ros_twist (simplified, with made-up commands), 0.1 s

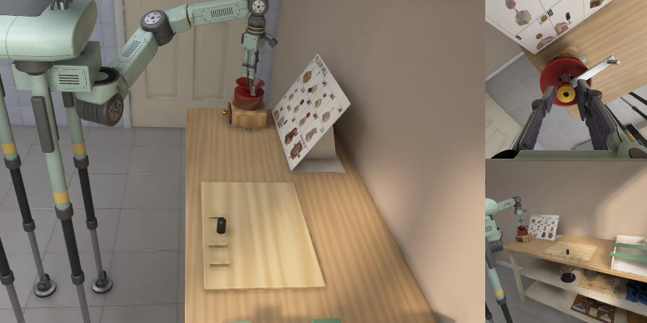R 735 255 1060, -1 0 -100, -53 -85 1, 38. Base. Camera 487 -1272 1710, 13 81 -57, 99 -10 8

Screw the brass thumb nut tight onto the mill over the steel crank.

twist: {linear: {x: 0.000, y: 0.000, z: 0.000}, angular: {x: 0.04, y: 0.02, z: 2.06}}
gripper: {position: 0.038}
cmd_vel: {linear: {x: 0.000, y: 0.000}, angular: {z: 0.00}}
